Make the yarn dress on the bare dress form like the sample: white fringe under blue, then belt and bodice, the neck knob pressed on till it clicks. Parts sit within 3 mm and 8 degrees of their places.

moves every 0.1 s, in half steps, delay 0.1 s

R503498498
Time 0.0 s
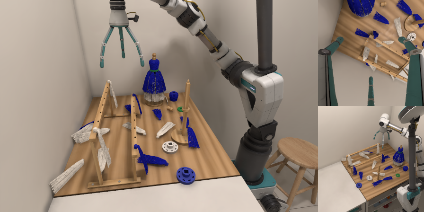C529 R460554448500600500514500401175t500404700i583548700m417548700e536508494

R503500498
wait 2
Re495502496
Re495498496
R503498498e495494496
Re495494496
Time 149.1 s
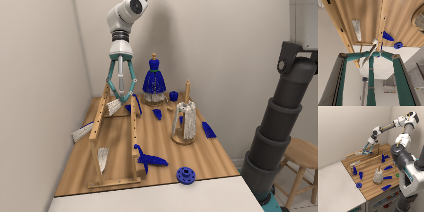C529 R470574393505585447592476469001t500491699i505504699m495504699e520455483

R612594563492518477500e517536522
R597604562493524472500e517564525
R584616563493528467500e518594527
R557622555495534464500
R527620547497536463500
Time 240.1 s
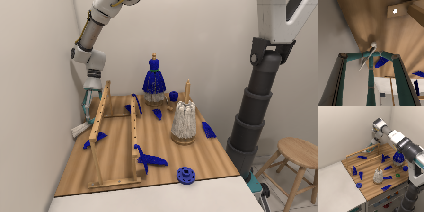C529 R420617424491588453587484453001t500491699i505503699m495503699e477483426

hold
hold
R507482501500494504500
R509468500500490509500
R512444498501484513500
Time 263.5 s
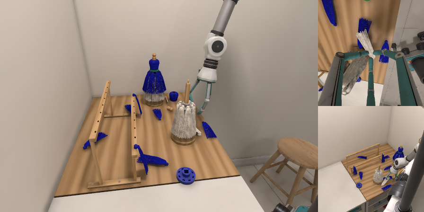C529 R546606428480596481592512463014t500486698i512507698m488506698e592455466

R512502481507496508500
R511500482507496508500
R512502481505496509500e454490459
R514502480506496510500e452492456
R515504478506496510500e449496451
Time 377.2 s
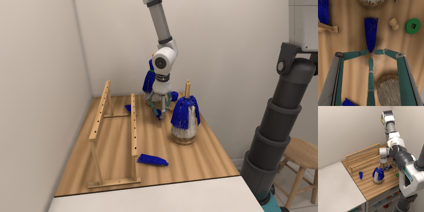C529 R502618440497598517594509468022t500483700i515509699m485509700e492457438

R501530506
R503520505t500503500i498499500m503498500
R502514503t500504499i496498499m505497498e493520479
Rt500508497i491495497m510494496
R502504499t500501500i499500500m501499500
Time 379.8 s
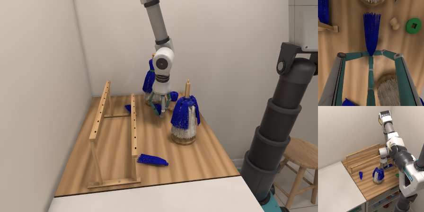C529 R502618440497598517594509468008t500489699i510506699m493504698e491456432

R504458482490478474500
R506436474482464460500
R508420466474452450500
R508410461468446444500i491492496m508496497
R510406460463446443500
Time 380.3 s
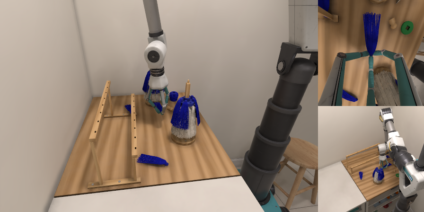C529 R504610435513599510598489483008t500489699i510506699m493504698e493447434

R512406461458446443500t500507498i489491495m509495496
R511408459454448443500t500509497i487491494m510494496
R513408458449450446500
R515410457445452448500
R518414455442456450500
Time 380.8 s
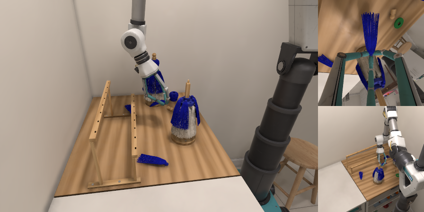C529 R508590426551586494583453531007t500489699i510505699m494504698e497440442

R523418455438458452500
R531430453437462453500
R539444450437466458500
R543466455449476467500t500508498i489492496m507495497
R544486464461484476500t500506498i491493496m505496498
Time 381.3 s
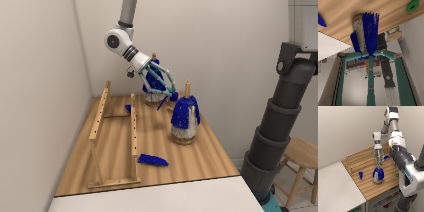C529 R515575416578560481553453570007t500489699i510505699m494504698e496449444

R533496477
R522500485489496493500
Rm506497498
hold
hold
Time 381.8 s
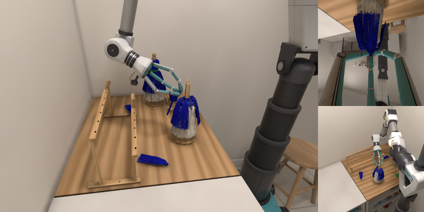C529 R520573412584551478545458579008t500489699i510505699m493504698e494453444

hold
R506502494503500501500
R509506488505500502500
R509508488
R507508492
R503508498
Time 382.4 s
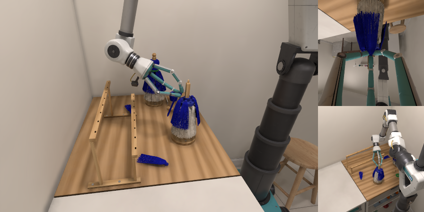C529 R521575411583551479546457578008t500489699i510505699m493504698e494453443

R502508499
R502506499
hold
hold
hold
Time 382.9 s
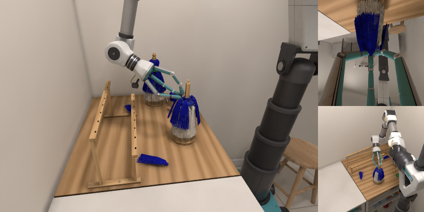C529 R521576410583551480546457578008t500489699i510505699m493504698e493454442

hold
R502502499i491492496m505496498
R502506499t500505498i493494497m504497498
Rt500502499i498498499m501499499
Rt500499500i501500500m500501500
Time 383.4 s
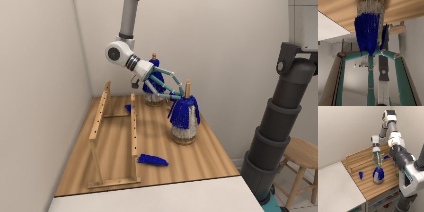C529 R521577410583551480546457578008t500488699i510505699m493503698e493455442

R503500501500498500500t500499500i501501500m499501500
R502498499
R498494501t500499500i501500500m499501500
R492490502t500496500i503501500m497502500
R480482505
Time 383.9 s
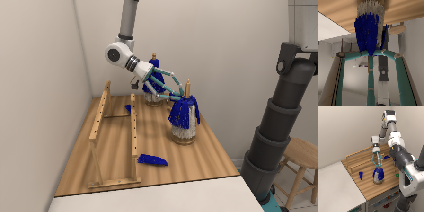C529 R520577411584551480545457578012t500486699i512506699m491505698e493455441

R467478512503502501500t500498500i502502500m495502500
R446476531520512503500m496502501
R430480556540526505500
R423490578560540508500t500499501
R425502591572552510500m499501500
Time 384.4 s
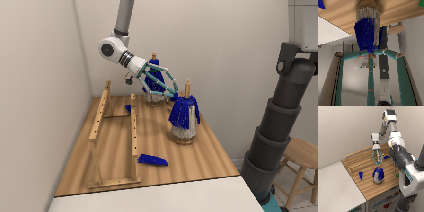C529 R513574415582554480549451572020t500483699i515508699m486508699e494453441

R433512596579560513500
R438518597580564515500
R444522596577568514500e500490488
R447524597573572516500
R449526596571576515500
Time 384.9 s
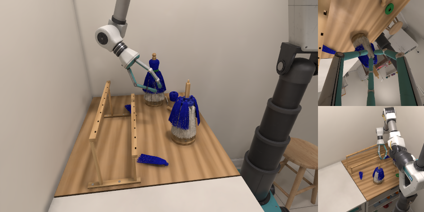C529 R497578433569570482572433516022t500482700i515508699m485509699e495447439

R449526596567578517500
R450526595564582516500
R449528593560584517500
R450530590557586519500e483530470
R452534585552588519500e476544449
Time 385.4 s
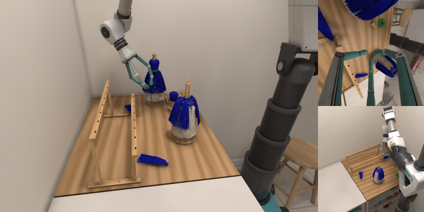C529 R484585454550585484566451442022t500482700i515508699m485509699e494447437

R452542578549590521500e471560436
R455552567544592521500e470576434
R461572545539590524500e474582441
R468588520535586526500e480578452
R485596497525574525500e485572462
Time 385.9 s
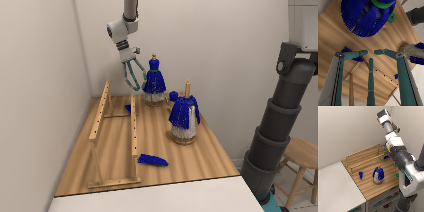C529 R474595467531594488526479406022t500482700i515508699m485509699e490456427

R498596480519558521500e490564474
R511584475512540516500
R514568476507526512500
R513544483
R507522489501506506500
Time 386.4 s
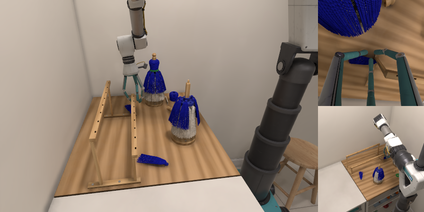C529 R471613465514599491490493401022t500482700i515508699m485509699e488466422

hold
hold
hold
R502496499
hold
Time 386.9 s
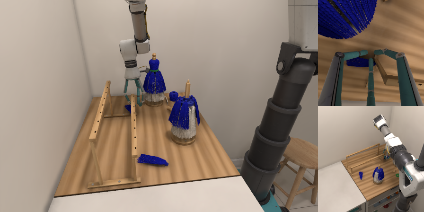C529 R472616463511599491487493401022t500482700i515508699m485509699e488467422

hold
hold
R502496499
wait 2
R502510499
R503524498
R505532497
R505528497
R501518497
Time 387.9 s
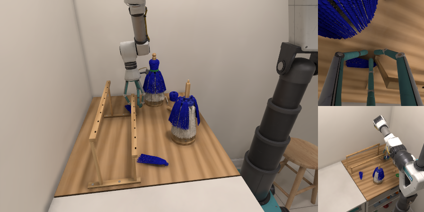C529 R472619463511599491487493401022t500482700i515508699m485509699e488470422

R497510499
R484504500501498502500
R469500502501494502500
R462498506499484503500
R465498508498474504500
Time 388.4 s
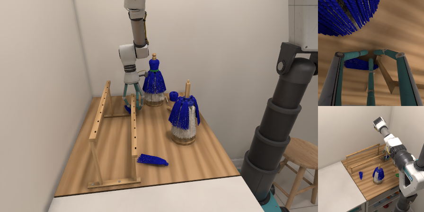C529 R469622463511599492488493401022t500482700i515508699m485509699e488473422

R471498510496476509500
R475498509496486514500
R478498510495500512500
R478500510493512508500
R478500510490520503500
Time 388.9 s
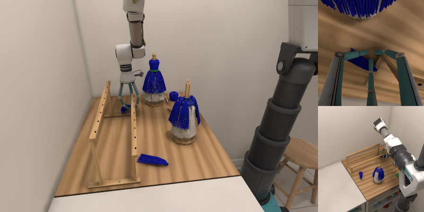C529 R462622465507599490500490400022t500482700i515508699m485509699e488476422

R476502511488524500500
R474500515492526498500
R470502517495526496500
R470500517500532496500
R472500516502536495500
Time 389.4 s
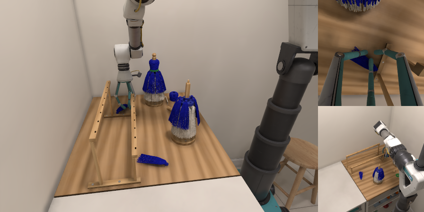C529 R457623467505599484485485402022t500482700i515508699m485509699e488484423

R473498518502538495500
R471496519502536495500e509540525
R472496523502534495500
R473496525502532495500
R475496528501528497500
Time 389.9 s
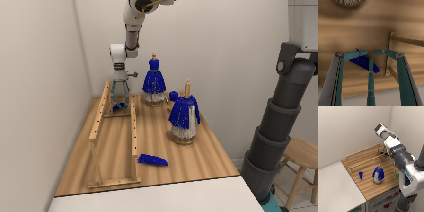C529 R451623471505598483462487409022t500482700i515508699m485509699e489490426

R478496526501522497500
R484488521
R492480514
R497466506
R501458502
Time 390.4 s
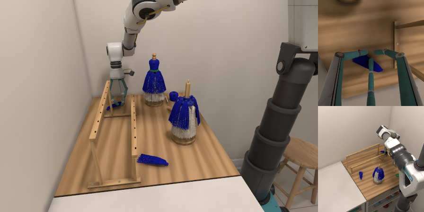C529 R446622476505598483449488415022t500482700i515508699m485509699e491495430

R503462501
hold
R503488498
hold
hold
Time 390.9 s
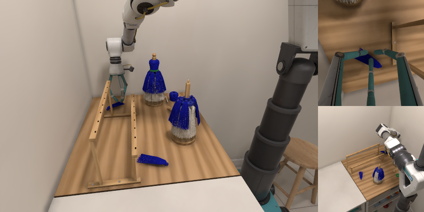C529 R446617477505598483449488415022t500482700i515508699m485509699e490491429

hold
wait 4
R488488486506476503500
R470480476512450505500
R450474460518422504500
R438476452523404501500
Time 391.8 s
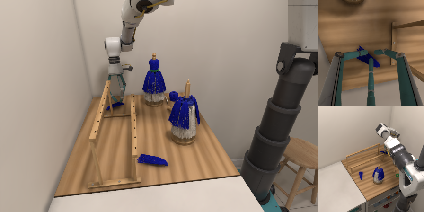C529 R444616475505599486458490410022t500482700i515508699m485509699e489489427

R431482447524394498500
R433490446525394495500
R444506449521408493500
R456516456518426492500
R476516470512452493500
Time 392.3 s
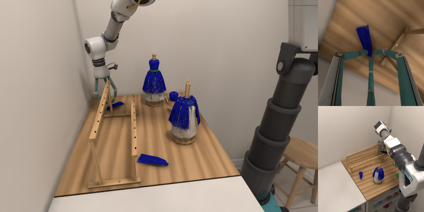C529 R430614466510599508528505404022t500482700i515508699m485509699e488485424

hold
hold
hold
hold
hold
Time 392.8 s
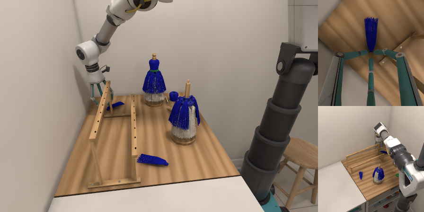C529 R428617464511598514543508410022t500482700i515508699m485509699e489487424

hold
hold
R508496502
hold
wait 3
R504510500501500502500
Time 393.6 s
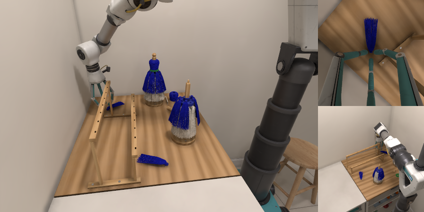C529 R428617464511598514543508410022t500482700i515508699m485509699e489487424

R505524502
R508534502
R509536504501500502500
R508526502
R508520502t500503499i498499500m501499500
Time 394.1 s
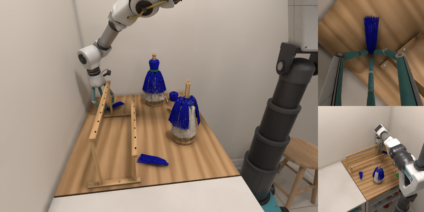C529 R428622465510598514543509410022t500482700i515508699m485509699e490492425

R507510501t500504499i497498499m503498499
R507506501t500508497i492495497m508495497
Rt500499500i500501500m499500500
Rt500502500i497498500m502499500
Rt500506499i492495498m506497499
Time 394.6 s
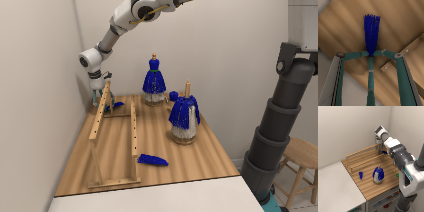C529 R429625465510598514543509410014t500486698i511507698m489506698e491496426

Rt500510497i488493495m512494496
hold
Rt500509497i489492495m509495497
R506488499
R505478497
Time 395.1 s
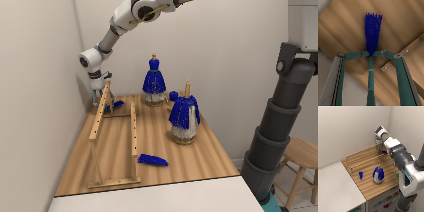C529 R429625465510598514543509410007t500489698i508506698m492505698e491496426

R503460494i490491496
R500446491
R502454492
hold
hold
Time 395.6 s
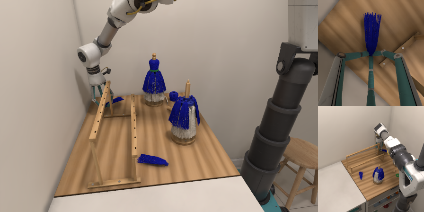C529 R428619464509598514543509410007t500489698i509506698m492505698e489489424

R504492500
hold
hold
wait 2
R503494498
Ri490490495
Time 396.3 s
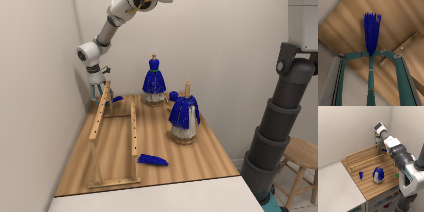C529 R428618464510598514543509410007t500489698i509506698m492505698e489488424

hold
hold
R522478518495492496500
R544460537490482490500
R576436558481470483500
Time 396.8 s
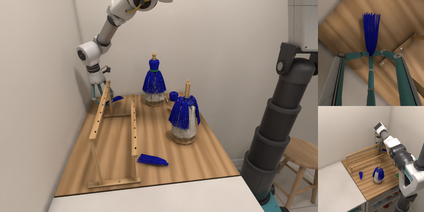C529 R429617465511598514545507411007t500489698i509505698m493505698e489487424

R602420562476460479500
R615410545474452478500
R620408517474448478500
R612406475474448478500e500410479
R603408435476448477500
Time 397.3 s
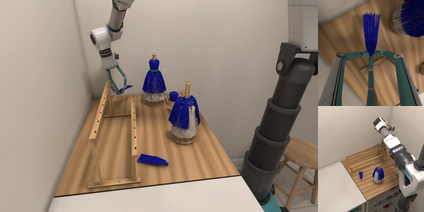C529 R449602473522598503568487428007t500489698i509505698m493505698e488474422

R590410399477450476500
R580416374480452477500
R573424357482454476500
R571432349482454476500
R569438346479456475500
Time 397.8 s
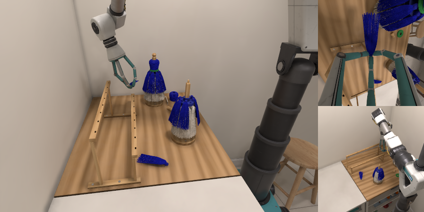C529 R467585452536593499584467457007t500489698i509505698m493505698e490450416

R567442347479458475500
R561448357478462478500i489490495m507495497
R555456374480468481500
R538468414486478487500
hold
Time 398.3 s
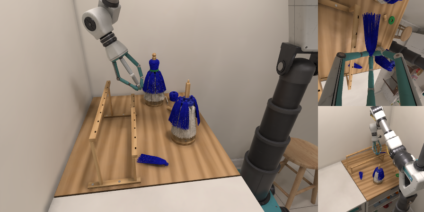C529 R481574423550587499586450487007t500489698i509505698m493504698e496434409

hold
hold
R502498499499500498500
hold
hold
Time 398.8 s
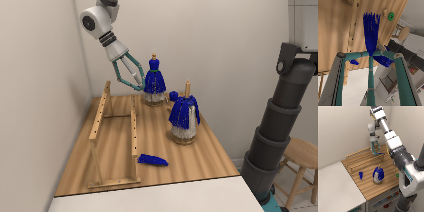C529 R482573420552586499585448489007t500489698i509505698m493504698e496434409

hold
Rt501509497m506496497
hold
R504498502
R504500502
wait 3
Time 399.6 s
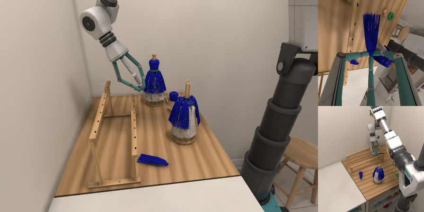C529 R482574421552585498585448489007t500489698i509505698m493504697e496435409

B501500500
Rt501509497i489489494m505496498 B508503496
B520507489
B534512481
B546516476
